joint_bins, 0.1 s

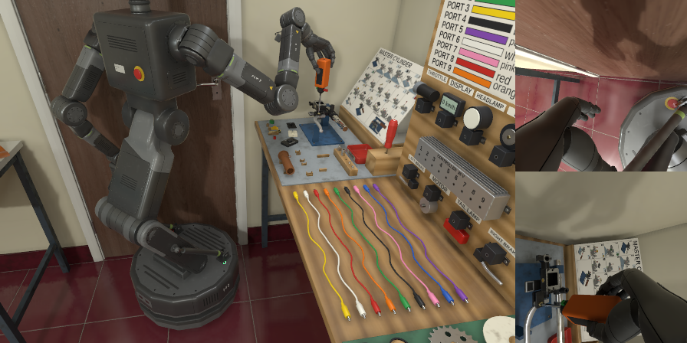R joints 42 31 -7 109 6 -113 -7, 483 -410 1118, -8 -48 -87, 99 -10 -3, 36, tips 16 20 124, 22 71 126, 4 71 125, -12 71 121, -28 66 109. L joints -44 6 1 76 3 -39 89, -70 258 531, -11 -55 -83, 5 -84 54, 96, tips 15 12 123, 21 -106 124, 4 -106 125, -13 -107 122, -28 -104 102. Torso joints 384. Base. Camera -747 -974 1484, 69 49 -54, 58 -82 0

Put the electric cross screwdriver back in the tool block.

127 128 128 128 128 129 128 54 128 128 128 128 128 128 128 128 128 128 128 128 128 128 128 128 128 128 128 128 128 128 255 128 128 128 128 128 128 128 128 128 128 128 128 128 128 128 128 128 128 128
